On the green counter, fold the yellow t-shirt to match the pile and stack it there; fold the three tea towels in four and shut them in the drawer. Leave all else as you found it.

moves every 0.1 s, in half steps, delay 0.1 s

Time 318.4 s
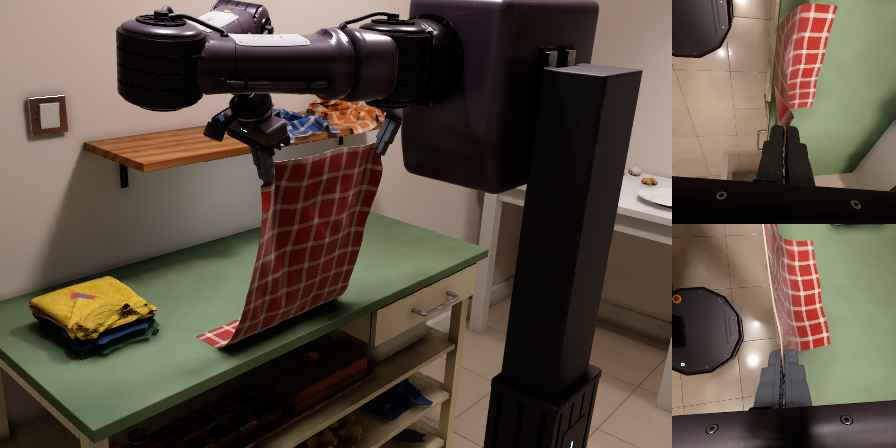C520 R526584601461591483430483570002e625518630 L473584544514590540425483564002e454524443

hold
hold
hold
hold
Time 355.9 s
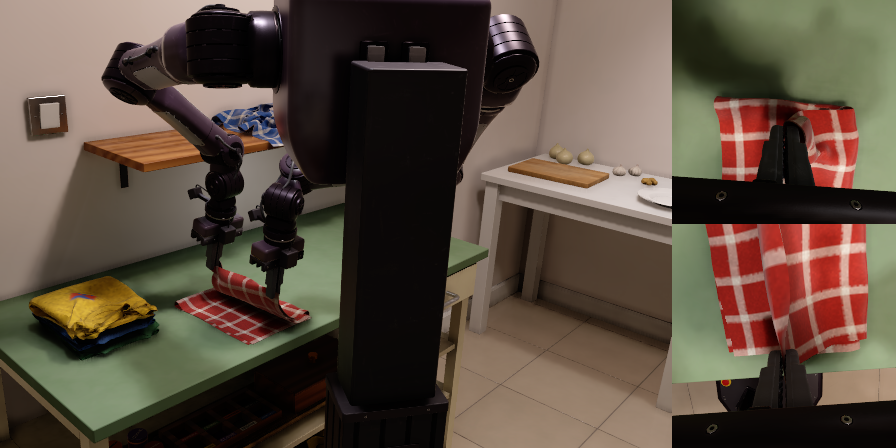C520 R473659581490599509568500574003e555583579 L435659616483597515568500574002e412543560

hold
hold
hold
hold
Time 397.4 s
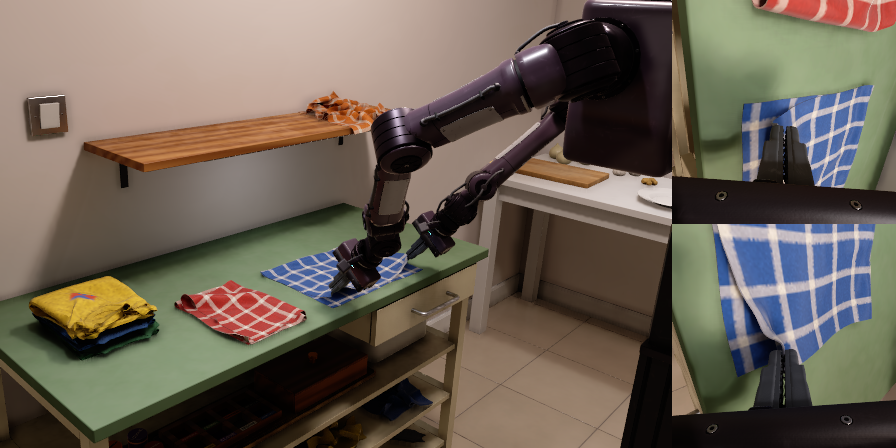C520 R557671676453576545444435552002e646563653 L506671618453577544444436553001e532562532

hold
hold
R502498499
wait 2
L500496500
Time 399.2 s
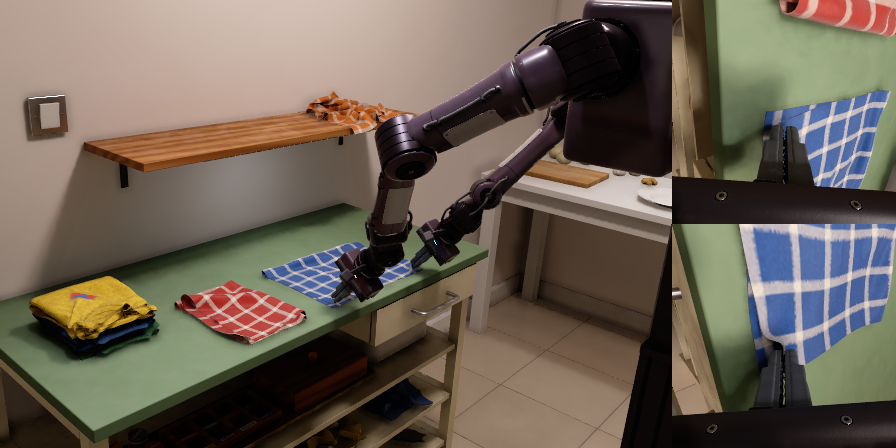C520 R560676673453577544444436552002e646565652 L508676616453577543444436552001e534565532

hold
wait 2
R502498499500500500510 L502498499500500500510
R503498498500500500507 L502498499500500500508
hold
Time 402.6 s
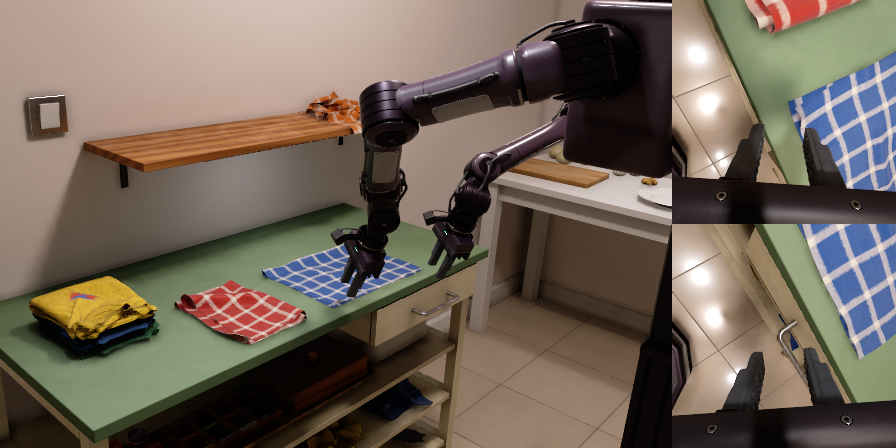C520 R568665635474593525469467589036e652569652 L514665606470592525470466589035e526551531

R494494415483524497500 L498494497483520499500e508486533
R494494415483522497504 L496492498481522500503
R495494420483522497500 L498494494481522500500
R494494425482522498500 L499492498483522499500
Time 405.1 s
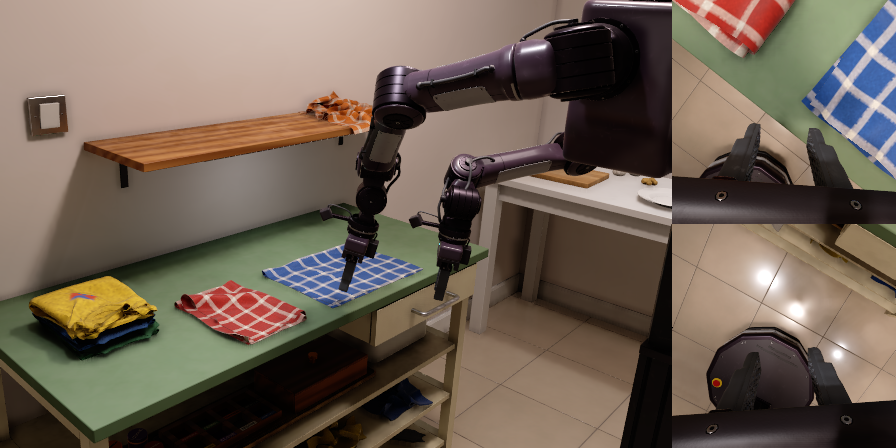C520 R565663597486599499516504599043e643585630 L512663605478597500516504599042e532547548

B521505473
L499502503500500500500 B527507465
R499500503 B533508458
B539509451
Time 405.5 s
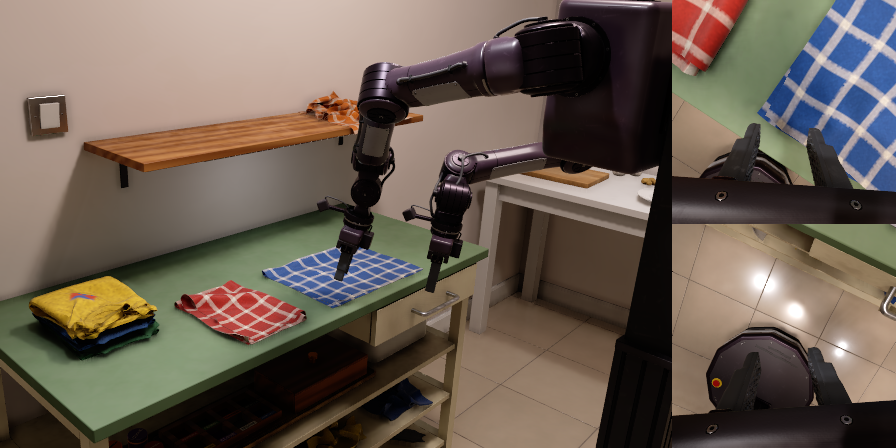C520 R561663609486599500525504597043e642585634 L510663622478597502525504597042e526547561

B542509446
B544510443
B546510441
B547510440
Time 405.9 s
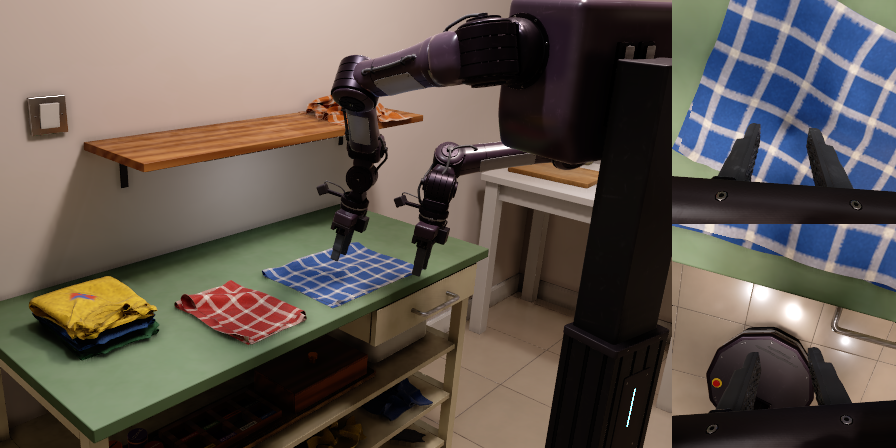C520 R557663633486599502541504591043e642585643 L509663654478597506541504591042e515547590

L502498499 B546510441
B544510444
B541509448
B536509452
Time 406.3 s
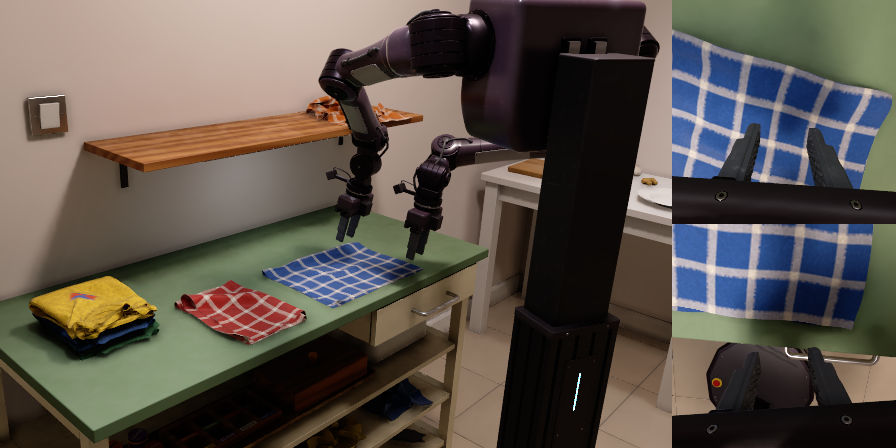C520 R558663658487599505557504582043e643585653 L514663687480597509557504582042e508547623

B531508459
B526506467
B519504475
B512503484
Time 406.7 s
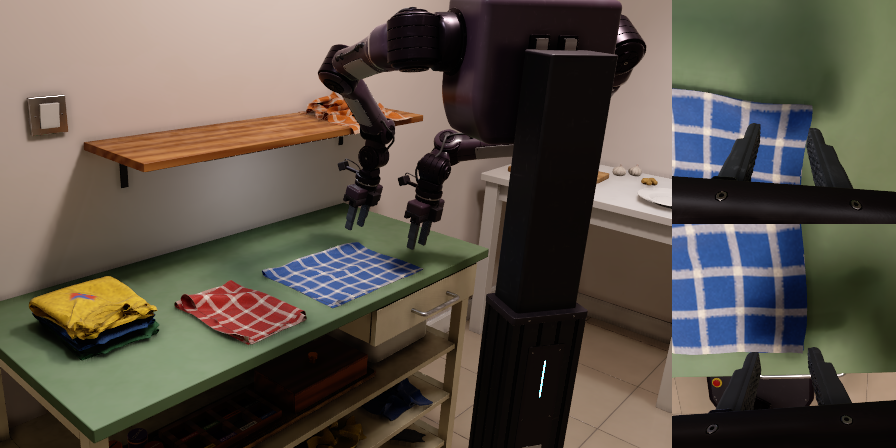C520 R561663674487599506566504575043e645585659 L521663708481597512566504575042e507546648

B505502493
hold
hold
hold
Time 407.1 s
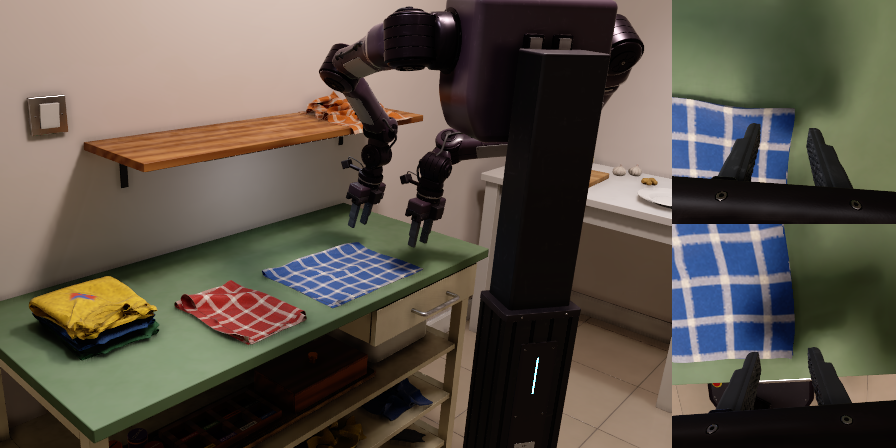C520 R562663676487599507567504574043e646585661 L522663711481597512567504574042e507546653

hold
hold
hold
hold
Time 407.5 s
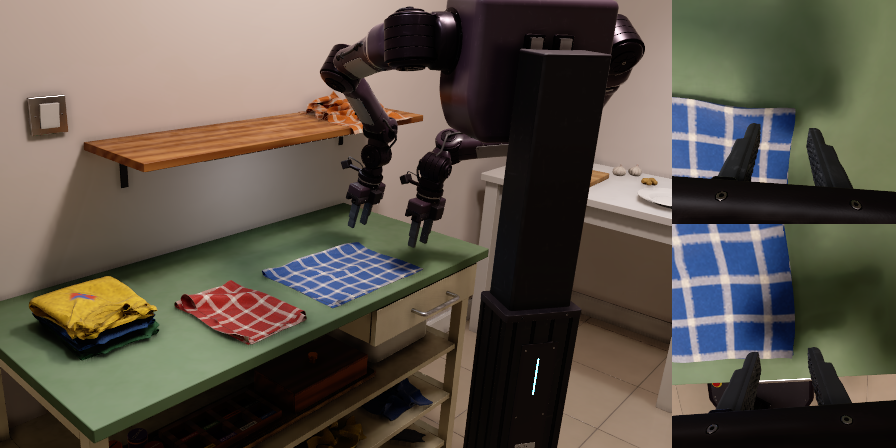C520 R562663676487599506567504574043e646585661 L522663712481597512567504574042e508547653

hold
hold
R502508499 L502508496
R504520499498500501500 L507518496497500499500
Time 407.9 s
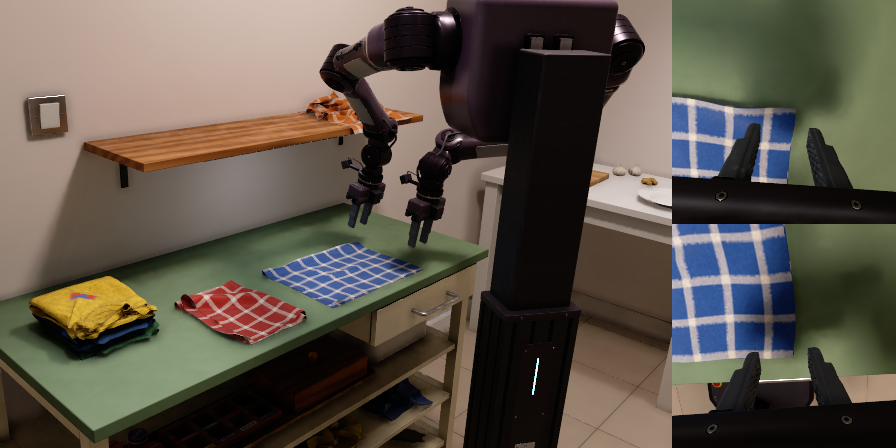C520 R561663676487599507567504574043e646585661 L522663711481597512567504574042e507546653

R504532499 L510530493
R506540498497500499500 L510538493497500499500
R505540497 L510538493497498499500
R503536498498500501500 L508532495497498499500
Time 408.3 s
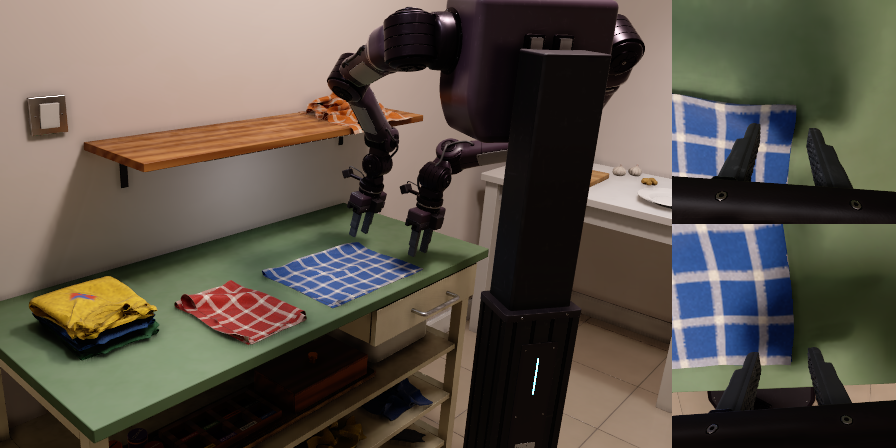C520 R562671676488599505567505574043e646585660 L524671711482598510567505574042e512551653

R503528498 L504526495
R503520498 L502518496e520528494
R501514497 L501514497
R501514497 L498514497
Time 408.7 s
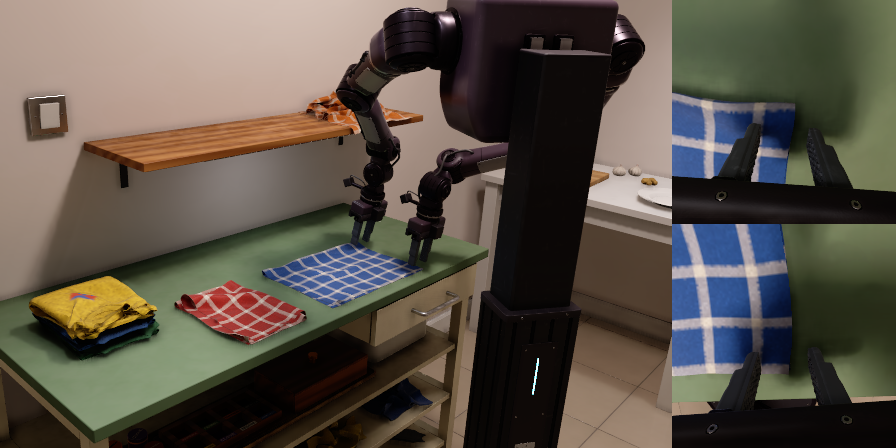C520 R563677676487599504567506574043e645586659 L525676710482598509567506574042e517557652

R501512497 L501512497
R502510499 L502510496
R502506499 L502504499
R502504499500500500497 L501502497500500500495
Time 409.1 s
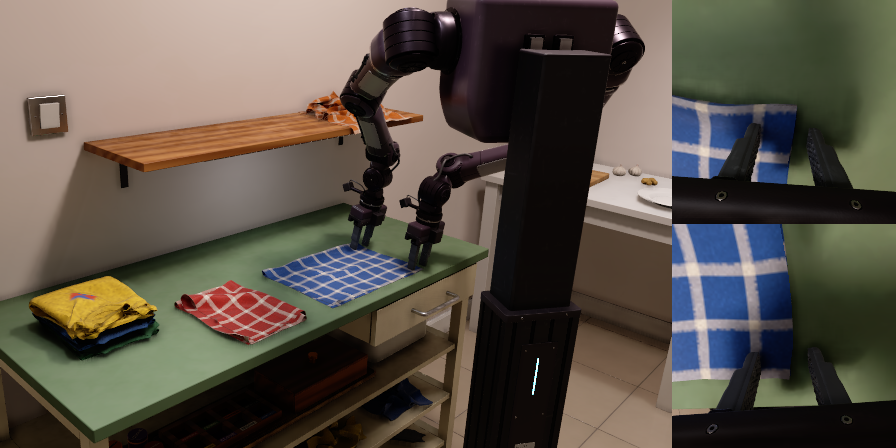C520 R563679676487599504567506574043e644586659 L525679710482598509567506574042e520560652

R499502498 L499502496498500501500
R498502497498500501492 L497500492498500501491
R497502495 L496502491498500501500
R495502492498498504487 L495502492497500502495
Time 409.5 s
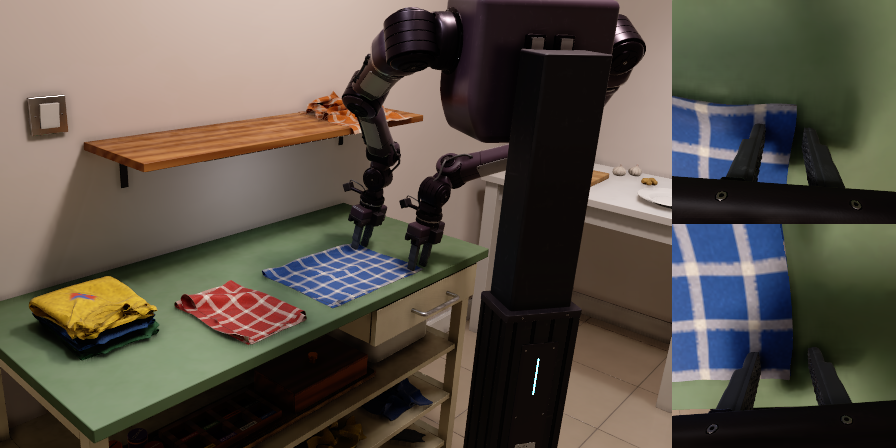C520 R563680676487599504568506573041e644586659 L525679710482598508567506574033e521561652

L493500490
R496502493497500502495 L493500490498500504496
R495502492497500502500 L493502490498498504500
R493502490496500505495 L493500490496498505495
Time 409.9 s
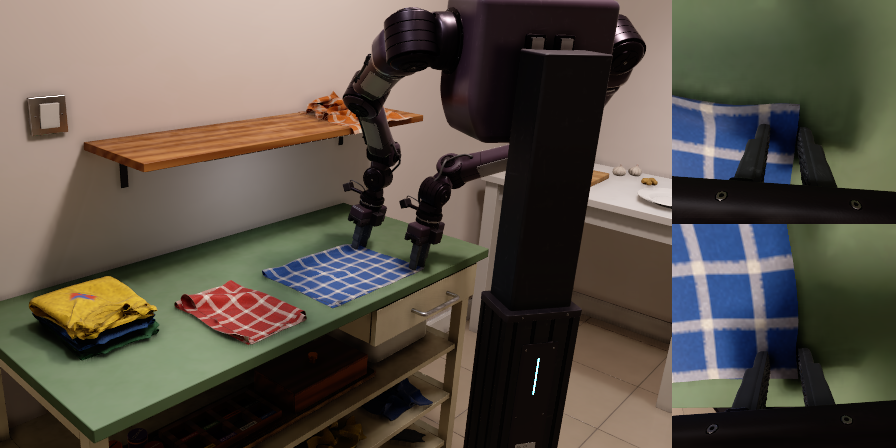C520 R562680676486599502567508574026e644586659 L524679710480598507567508574025e521561652

R493502490496498505500 L492500488
R493502490495498503494 L493502490495500503495
R491502489 L492502488
R491502489498500504492 L492500488498500501492
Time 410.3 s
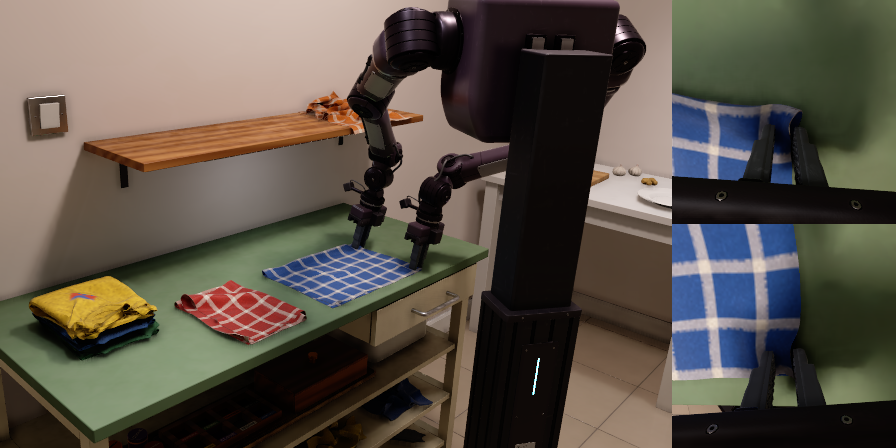C520 R561679675484599500566511574016e644587659 L524679709478598504566512574016e524561652

R490500488499500503492 L488500486498500501492
R492500488 L487500484
hold
L493500493501498502495
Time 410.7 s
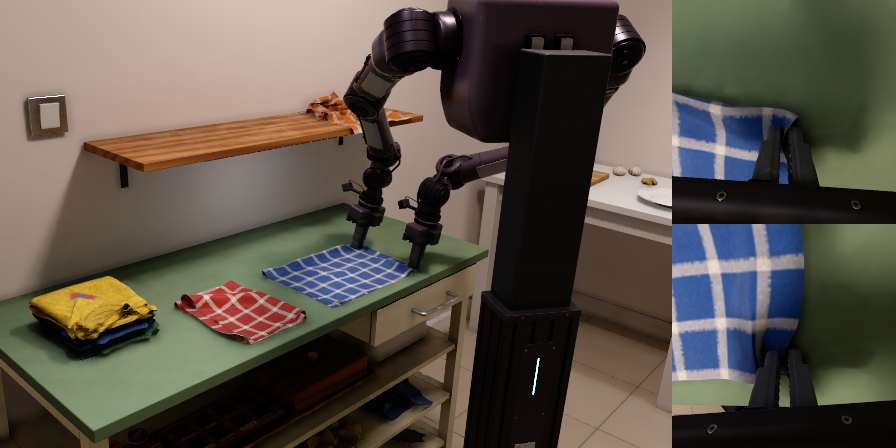C520 R560679673483599500566512574008e643587658 L522679707478598504566512574007e522561652

R499500496 L497500495
L497500495500500500500
hold
R499500498500500500495
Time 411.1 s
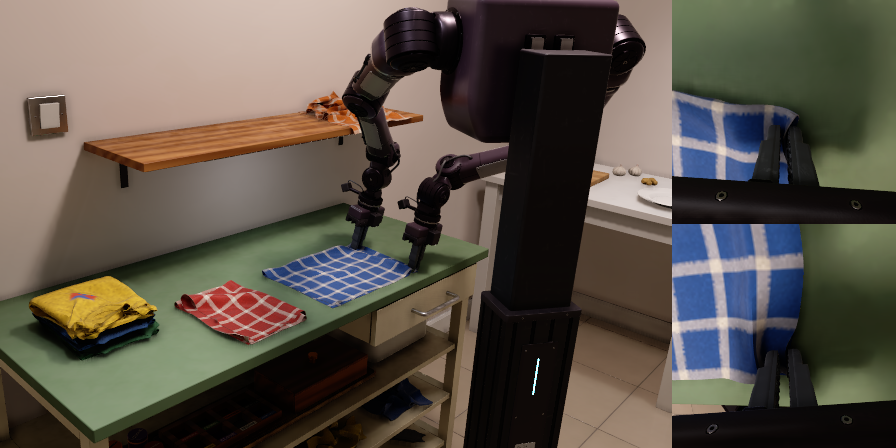C520 R560679673483598500566512574008e643587658 L522679707478598504566512575003e521561652

hold
hold
R502498499500500500504
R505498504500502500517
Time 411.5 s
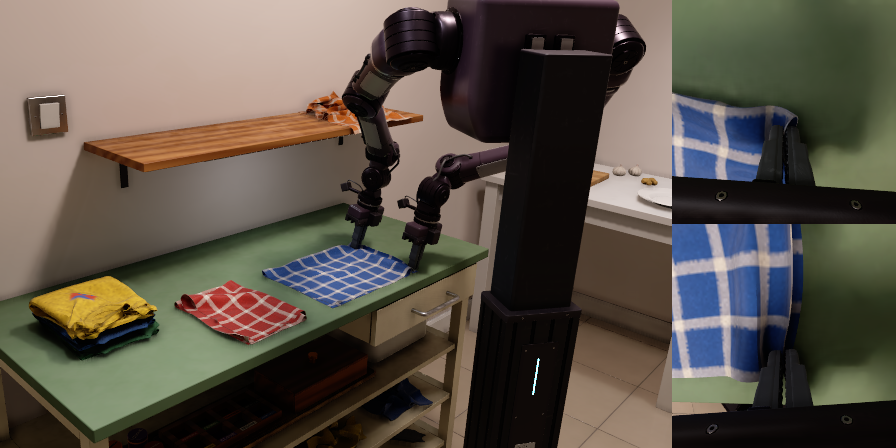C520 R559679672482598499566512574002e643587658 L522679707478597504566512575002e521561652

R506494506
R507492507501500497526
R506490506
R504488507503500498516
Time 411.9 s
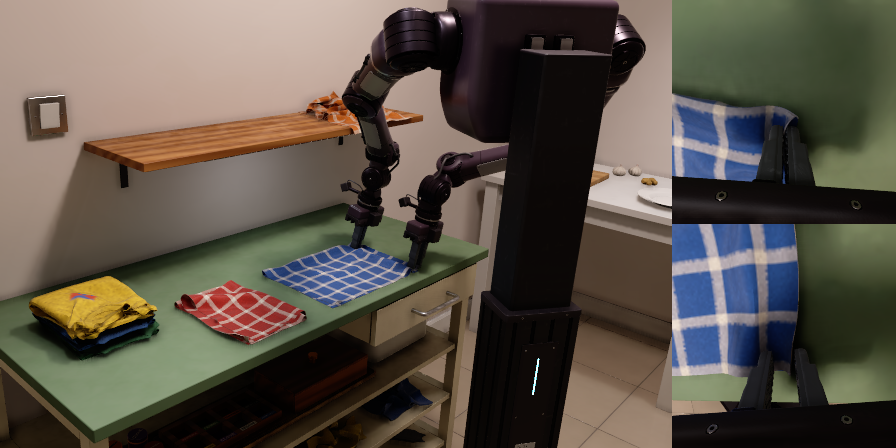C520 R560678674483599499566512574026e644587658 L522679707478597504566512575002e521561652

R506490506505500497500
R506490506505500497508
R505492504503502498500
R505492504503502498507
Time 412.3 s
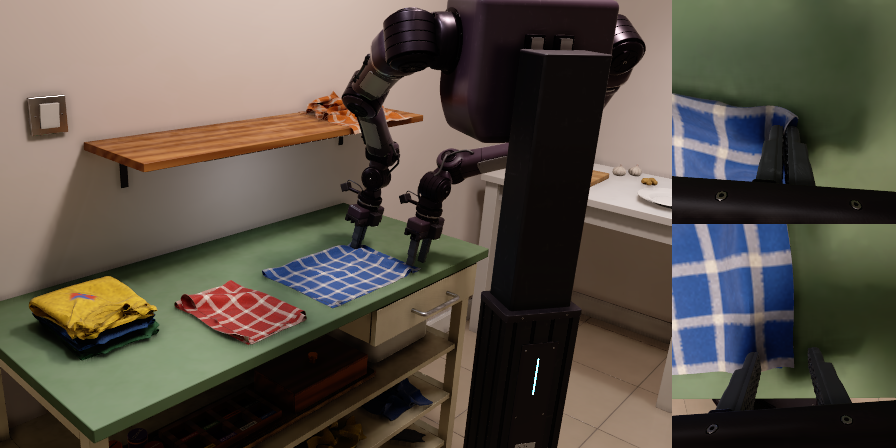C520 R561676675485599502567508574043e645586659 L522679707478597504566512575002e521561652

R504494502502500496500
R501496502502500496500
hold
hold
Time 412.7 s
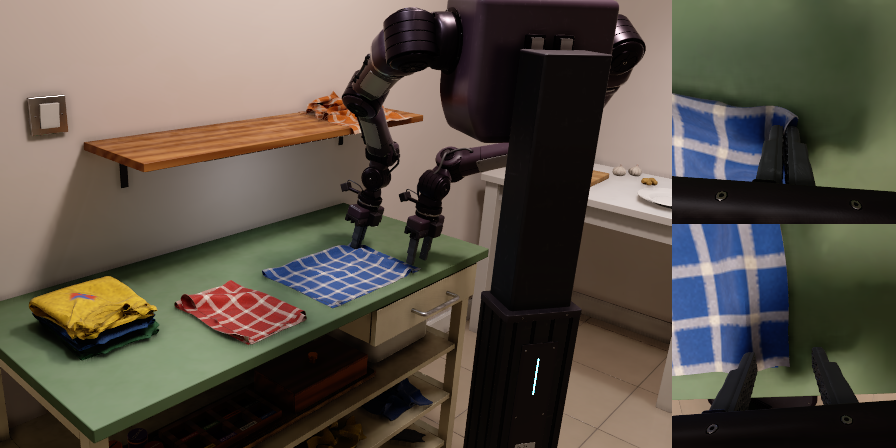C520 R562675676487599504567505574050e644586659 L522679707478597504566512575002e521561652

hold
hold
R502500499
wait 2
R499502498
R497504495500500500503
R496506493
R493506493500500500504
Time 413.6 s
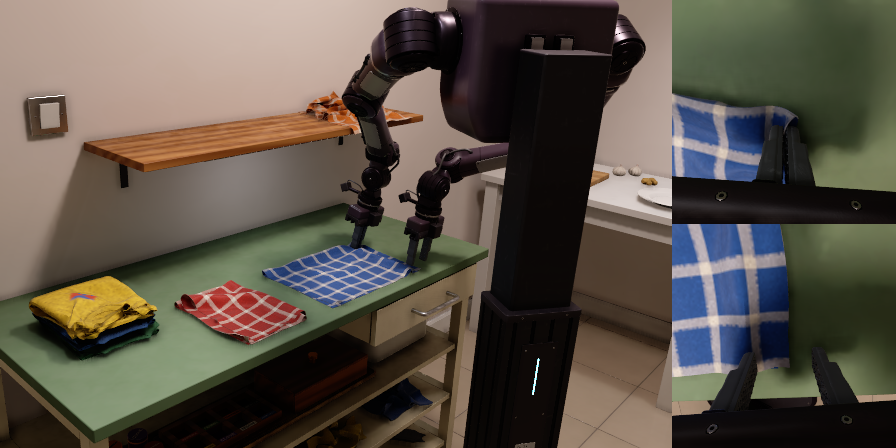C520 R562676675488599504567505574050e644586659 L522679707478597504566512575002e521561652

R493506493
R494508494
R498508497
R501508497
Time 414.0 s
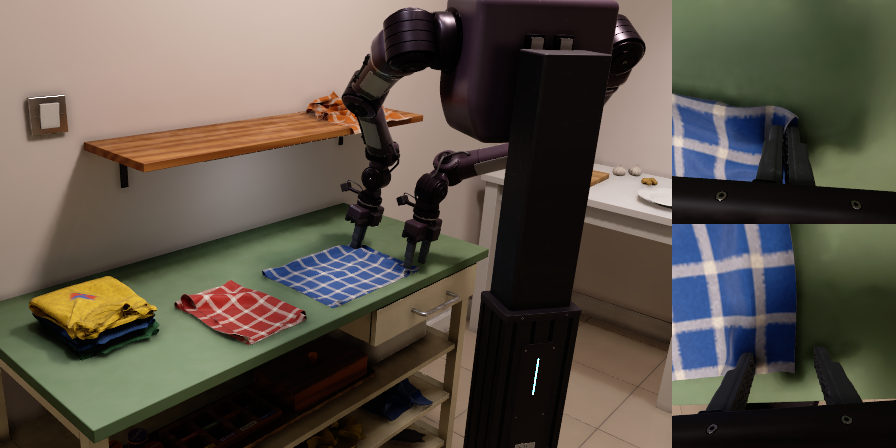C520 R560677674488599504567505574054e642587658 L522679707478597504566512575002e521561652

R502508499
R502508499
R500506500
R499506498
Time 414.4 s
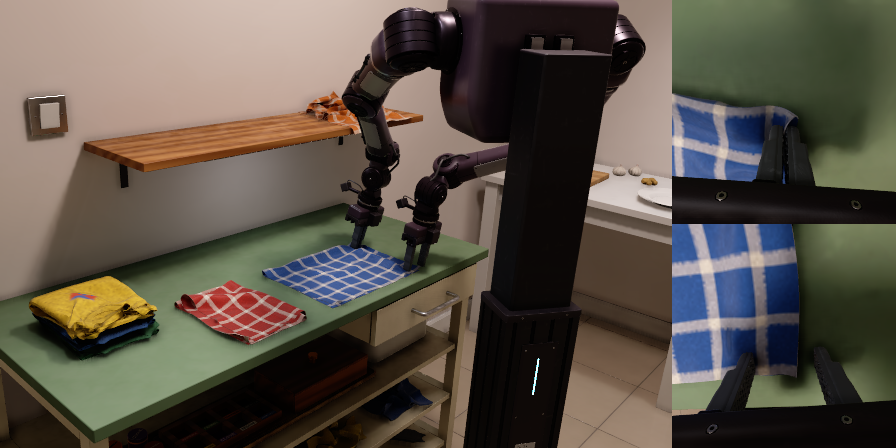C520 R560679674488599504567505574054e642587658 L522679707478597504566512575002e521561652

R499506498
hold
hold
R498506497499500503495
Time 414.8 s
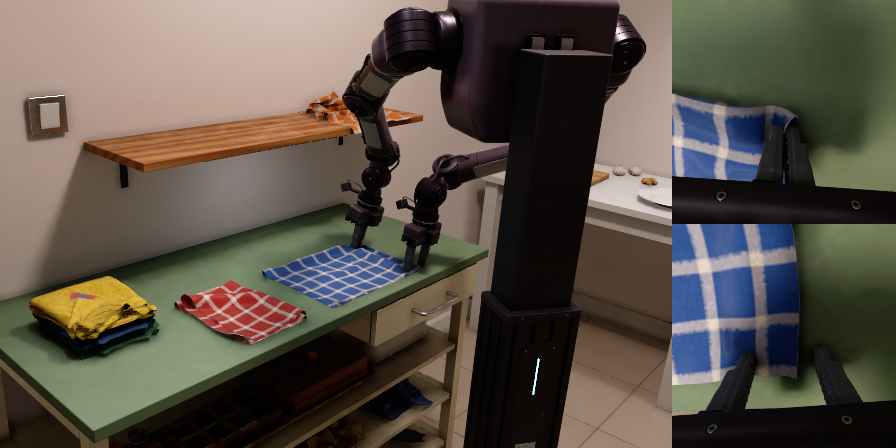C520 R560680674488599504567505574054e641587658 L522679707478597504566512575002e521561652

R497506495498500504489
R496506493
R493506490498498504485
R488506486496498505500
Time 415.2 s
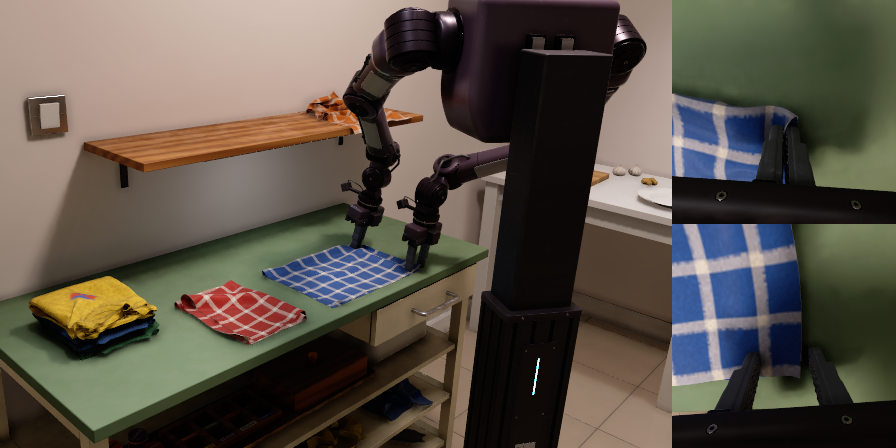C520 R561680674488599504568505574038e642587658 L522679707478597504566512575002e521561652

R490506488496500505493e493496504
R488506486496500505500e492498503
R488506486496498505494
R487506484494498506500
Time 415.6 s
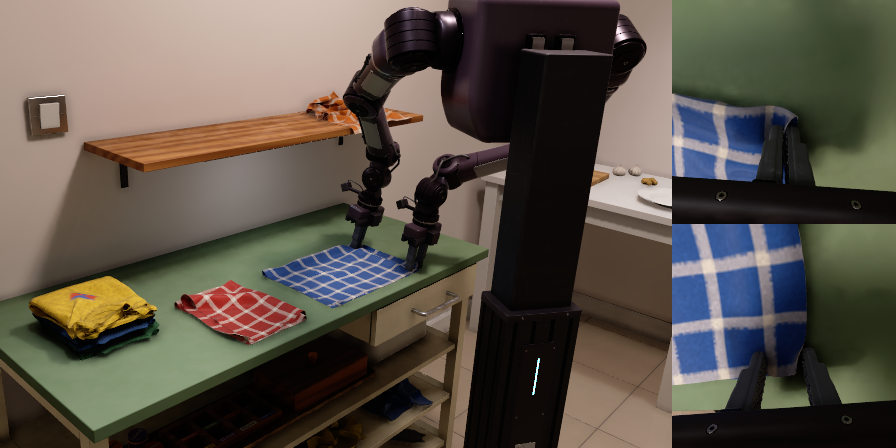C520 R560680674486599503567507574027e641586658 L522679707478597504566512575002e521561652

R490506488493500507494
R487506484493498507500
R490508485493498507493
R487508484491498508500
